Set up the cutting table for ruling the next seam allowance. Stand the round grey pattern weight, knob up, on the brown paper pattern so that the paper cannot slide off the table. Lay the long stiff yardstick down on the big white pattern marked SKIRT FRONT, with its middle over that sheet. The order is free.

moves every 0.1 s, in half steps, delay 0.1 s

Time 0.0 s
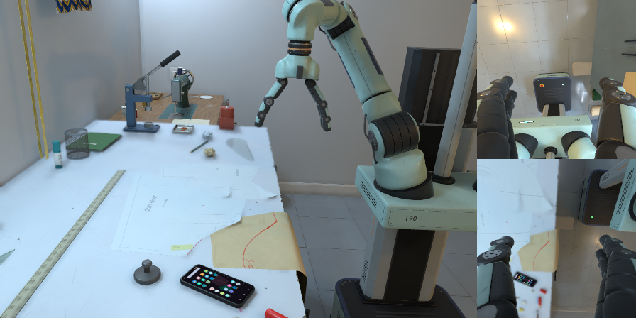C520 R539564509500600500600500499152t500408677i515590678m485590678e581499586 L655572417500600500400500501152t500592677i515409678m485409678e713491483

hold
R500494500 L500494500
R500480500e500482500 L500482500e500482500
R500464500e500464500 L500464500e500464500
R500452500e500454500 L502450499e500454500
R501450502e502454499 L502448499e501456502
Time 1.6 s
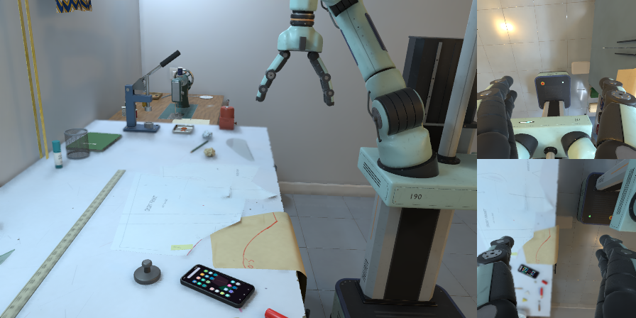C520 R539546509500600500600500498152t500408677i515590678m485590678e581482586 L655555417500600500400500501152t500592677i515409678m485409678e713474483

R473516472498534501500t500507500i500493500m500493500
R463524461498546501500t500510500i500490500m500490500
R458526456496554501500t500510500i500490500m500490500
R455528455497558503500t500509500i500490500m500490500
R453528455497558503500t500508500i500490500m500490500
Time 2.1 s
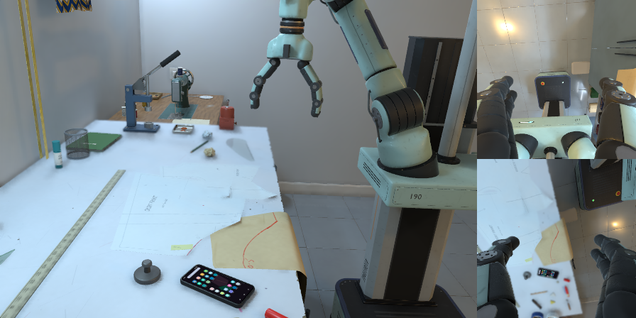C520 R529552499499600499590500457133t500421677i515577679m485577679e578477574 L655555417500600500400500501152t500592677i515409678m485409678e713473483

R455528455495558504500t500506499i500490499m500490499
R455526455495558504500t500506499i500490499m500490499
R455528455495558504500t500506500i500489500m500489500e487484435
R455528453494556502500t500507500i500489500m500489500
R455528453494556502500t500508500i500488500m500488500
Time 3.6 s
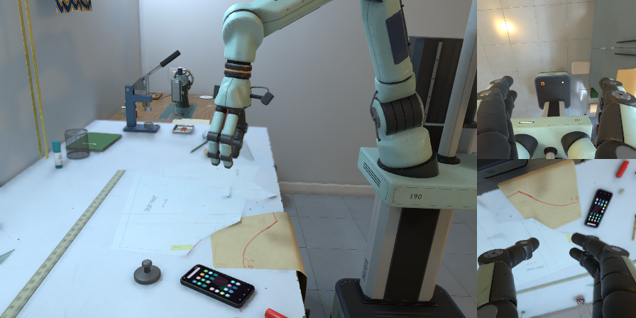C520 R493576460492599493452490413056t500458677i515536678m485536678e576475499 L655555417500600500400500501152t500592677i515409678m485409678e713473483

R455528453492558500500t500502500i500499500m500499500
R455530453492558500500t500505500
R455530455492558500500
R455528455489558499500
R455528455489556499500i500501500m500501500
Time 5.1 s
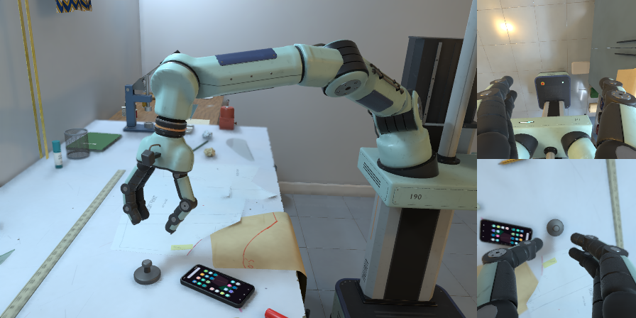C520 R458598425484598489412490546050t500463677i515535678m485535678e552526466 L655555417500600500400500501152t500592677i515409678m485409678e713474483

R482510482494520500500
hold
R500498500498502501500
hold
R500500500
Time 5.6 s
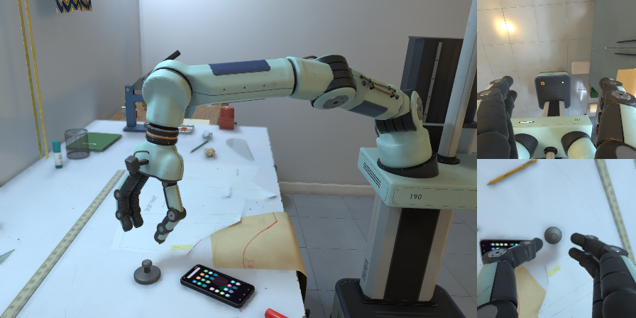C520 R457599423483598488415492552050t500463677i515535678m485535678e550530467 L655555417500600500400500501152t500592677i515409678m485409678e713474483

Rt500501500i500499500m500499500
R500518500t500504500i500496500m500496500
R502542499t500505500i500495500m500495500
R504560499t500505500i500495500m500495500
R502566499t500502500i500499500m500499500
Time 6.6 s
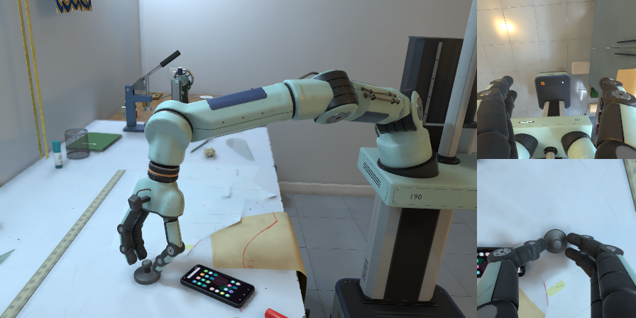C520 R456619423483598488414491551031t500473676i515527677m485527677e550539463 L655555417500600500400500501152t500592677i515409678m485409678e713474483

hold
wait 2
Rt500501500i500498500m500498500
Rt500504500i500495500m500495500
Rt500505500i500494500m500494500
Ri500494500m500494500
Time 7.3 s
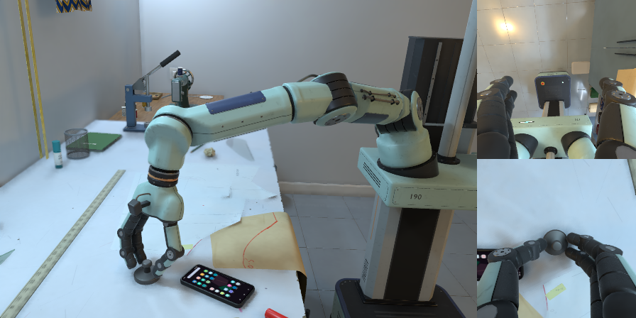C520 R456620422483598488414491551031t500473676i515526678m485526678e550539463 L655555417500600500400500501152t500592677i515409678m485409678e713474483

Rt500505500i500494499m500494499
Rt500504501i500494500m500494500
Rt500499500i500494500m500494500
Rt500498500i500495500m500495500
Ri500494500m500494500
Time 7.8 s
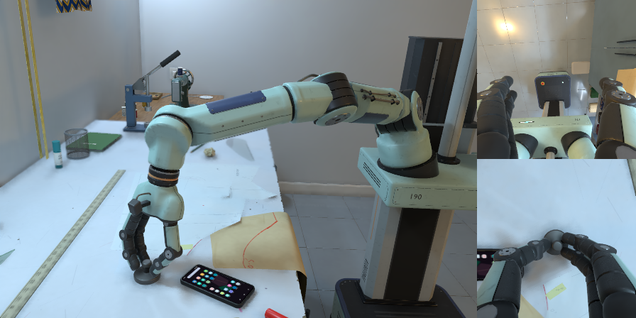C520 R457619422483598488414491551018t500477677i515517678m485517678e550539463 L655555417500600500400500501152t500592677i515409678m485409678e713474483

Ri500495500m500495500
Ri500495500m500495500
Ri500498500m500494500
Ri500500499m500494500
Rt500509497i500493497m500494497
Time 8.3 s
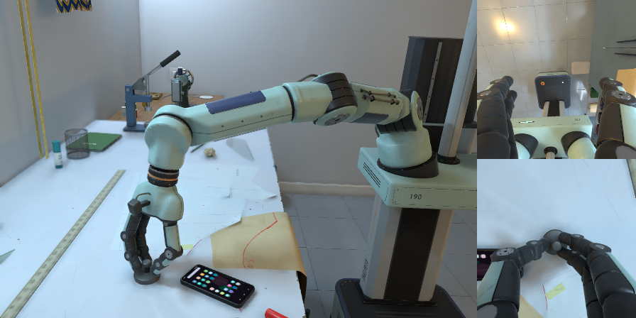C520 R456619423482598488414491551013t500475677i515512678m485510679e550539463 L655555417500600500400500501152t500592677i515409678m485409678e713474483

Rt500519493i500485494m500488494
Rt500525489i500480491m500483490
Rt500517493i500486494m500488494
Ri500485494
Rt500516494
Rm500489495
hold
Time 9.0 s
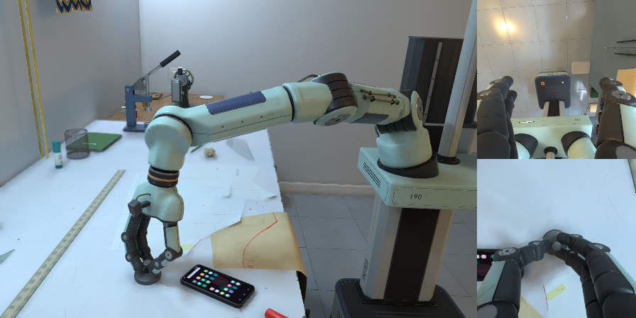C520 R456620422483598488414491551005t500480675i515509677m485507677e550539463 L655555417500600500400500501152t500592677i515409678m485409678e713474483

R500494500
R500488500
R500480500
R502474499
R502470499t500518493i500484493m500488495
R500468500t500520491i500482491m500486493
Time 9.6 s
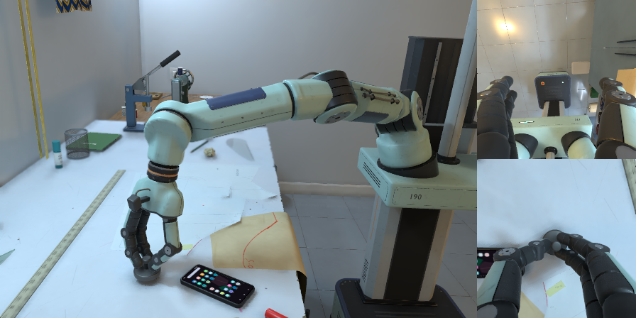C520 R456616422483598488414491551005t500480675i515509678m485506677e551537463 L655555417500600500400500501152t500592677i515409678m485409678e713474483

R500468500t500523489i500480490m500484492
R501470502t500524488i500479489m500483491
R501480502i500478490
Rt500524489i500478489m500483492
hold
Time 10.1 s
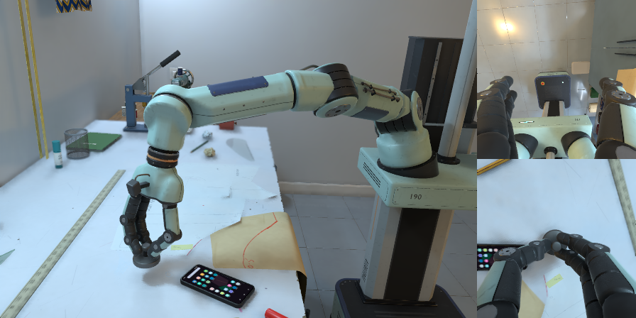C520 R456610423482598488414491551005t500481675i515509677m485506677e551534464 L655555417500600500400500501152t500592677i515409678m485409678e713474483

hold
R514490506500504500500
R530484516500510500500
R545476524500514500500
R555476532500516500500
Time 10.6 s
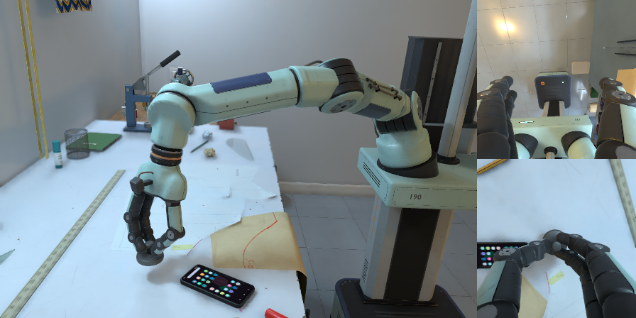C520 R460608425482598489417491555005t500481675i515509677m485506677e558526461 L655555417500600500400500501152t500592677i515409678m485409678e713474483

R564480540500520500500e574436474
R571484542502522499500
R578488546502524499500
R586492550501526498500
R589496553501526498500
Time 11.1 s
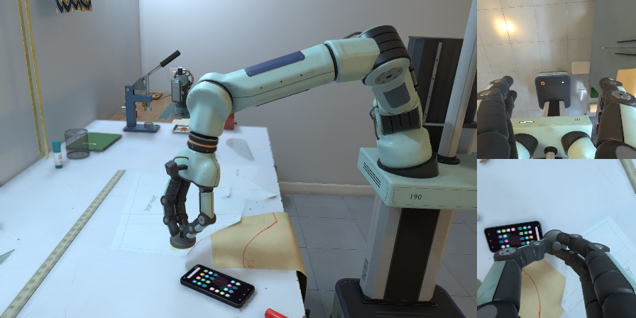C520 R478604436480598492429491570004t500481675i515509677m485506677e578509457 L655555417500600500400500501152t500592677i515409678m485409678e713474483

R589498553502528499500
R589500553502528499500e583470486
R589498553502528499500
R586508550504526499500
R578522546503524497500
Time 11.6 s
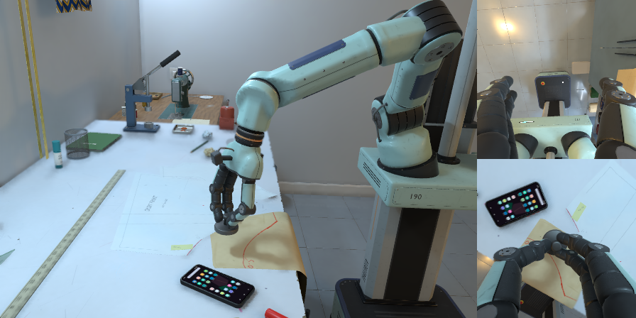C520 R501604450479598497449492585004t500481675i515509677m485506677e599500455 L655555417500600500400500501152t500592677i515409678m485409678e713474483

R558538535501518498500
R533548521502512499500
R515546510
R507538502
R501528502
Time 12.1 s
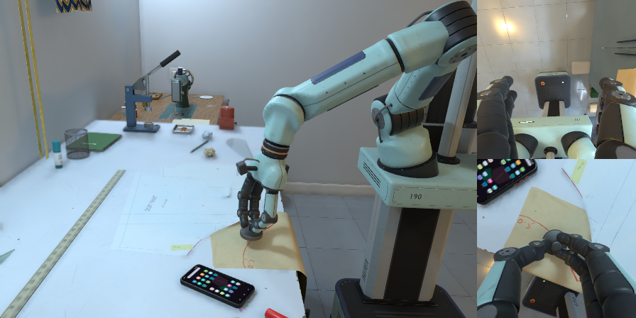C520 R512616457479598500459491591004t500481675i515509677m485506677e603503452 L655555417500600500400500501152t500592677i515409678m485409678e713474483

R500522500
R500512500i500477488m500484492
R502504499
hold
hold
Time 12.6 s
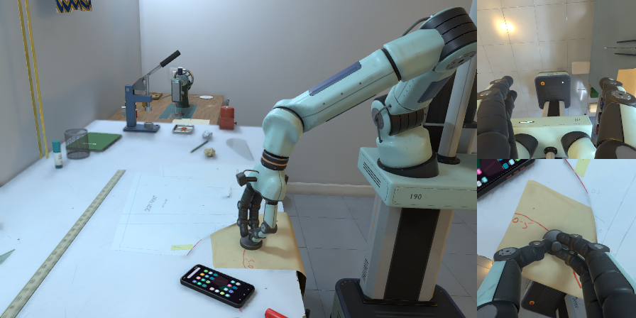C520 R512620457479598500459491591004t500481675i515509677m485506677e602505451 L655555417500600500400500501152t500592677i515409678m485409678e713473483

hold
hold
Rt500523490i500478489m500485493
R500500500t500511496i500489495m500493497
Rt500499500i500499500m500499500
Ri500501500m500501500
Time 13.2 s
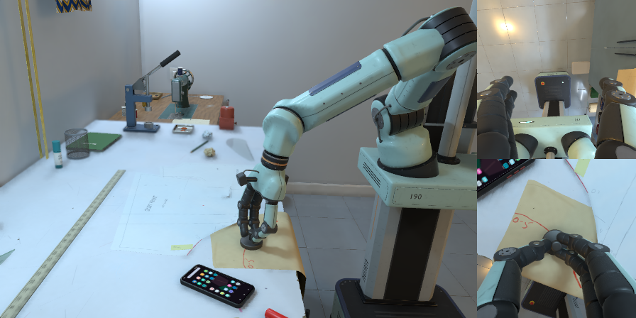C520 R512620457479598500459491591008t500479676i515510678m485507677e602505451 L655555417500600500400500501152t500592677i515409678m485409678e713473483

hold
Rt500500499i500501500m500501500
Rt500499500m500502500
Rt500495500i500505499m500507500
Rt500489500i500514499m500517500
Rt500484501i500520499m500523500
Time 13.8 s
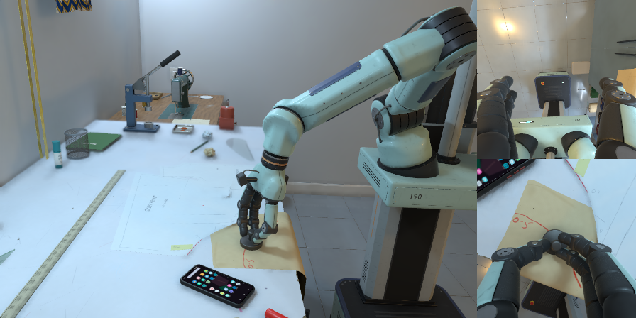C520 R512620457479598500459491591014t500476675i515514678m485511677e602505451 L655555417500600500400500501152t500592677i515409678m485409678e713474483

Ri500515500m500516501
Rt500496501i500506501m500507501
Rt500502501i500500501
Rt500505500
Rt500504500
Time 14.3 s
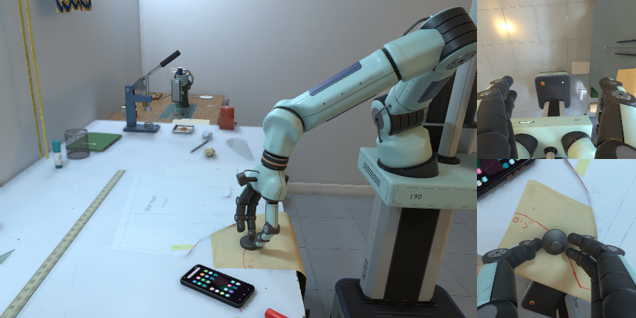C520 R512620457479598500459491591042t500465677i515529678m485529678e602505451 L655555417500600500400500501152t500592677i515409678m485409678e713474483

Rt500504500i500499500
Rt500503500
Rt500503500
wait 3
R500498500
hold
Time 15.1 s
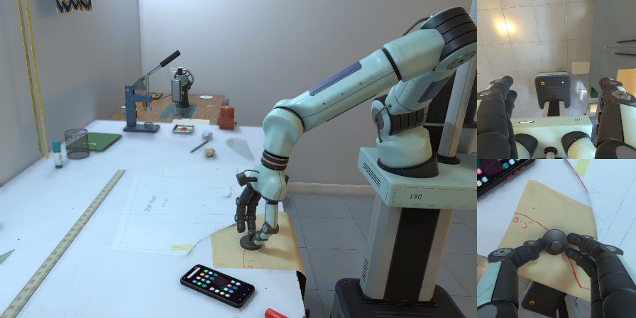C520 R512620457479598500459491591035t500471677i515528678m485528678e602505451 L655555417500600500400500501152t500592677i515409678m485409678e713474483

R498492501
R495482504
R490472507
R486466508
R476456511500498500500
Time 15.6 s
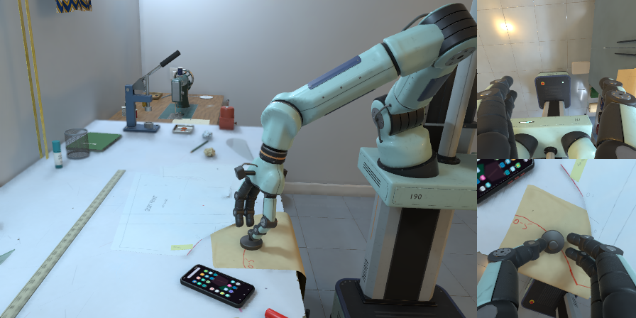C520 R510614458479598500459491591035t500471677i515528678m485528678e602502453 L655555417500600500400500501152t500592677i515409678m485409678e713474483

R464448519502494499500
R445450531504486501500e463482523
R426460539507476502500e446486529
R414476546509470503500e429490534
R406488551510466505500e421496536
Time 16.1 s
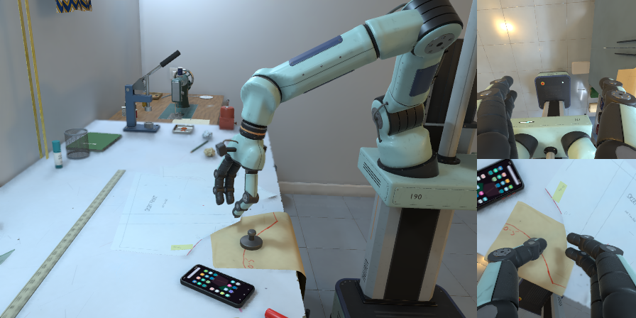C520 R494603466478597502445486582035t500471677i515528678m485528678e590498460 L655555417500600500400500501152t500592677i515409678m485409678e713474483

R406496551510464505500e419502536
R408500548510462505500e422506540
R406500549510462505500e423510542
R406498551510464505500e425514543
R406500551510464505500e428518544
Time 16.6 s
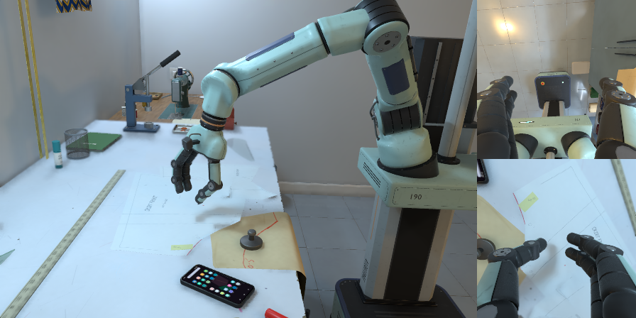C520 R469603479474596503421477557035t500471677i515528678m485528678e568500470 L655555417500600500400500501152t500592677i515409678m485409678e713474483

R408502550510464505500e428522544
R408508550508466506500e428530544
R408514550508468506500
R408522548508472506500
R409528546506474505500
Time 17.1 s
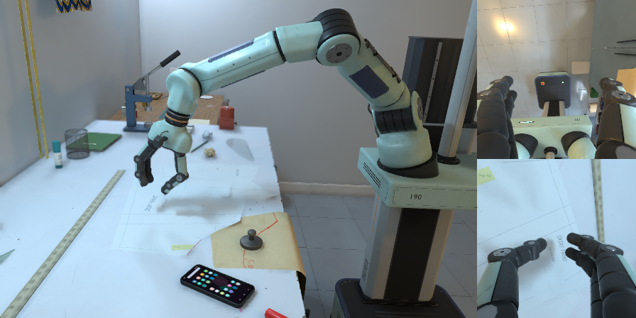C520 R441606494469595503409470527035t500471677i515528678m485528678e549510481 L655555417500600500400500501152t500592677i515409678m485409678e713474483

R412534547506476505500
R412536547506478505500
R417536543504478505500
R424532539504480505500
R431528535503484503500
